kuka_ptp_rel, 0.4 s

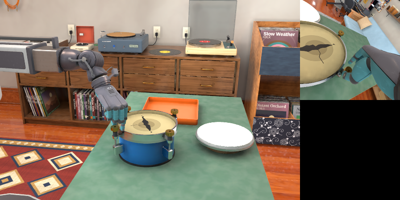R joints 33 92 79 -18 -59 32, 585 -395 146, 0 0 -100, 50 -87 0, 14, tips 18 24 122, 15 69 123, 6 36 87, -9 32 78, -18 32 70. Torso joints 609. Base. Camera 443 -1351 592, 24 91 -35, 97 -25 0

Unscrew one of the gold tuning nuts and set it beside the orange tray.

PTP_REL {A1 -2.86, A2 -0.50, A3 9.6, A4 -9.43, A5 -7.35, A6 19.53}
GRIP(12.6)
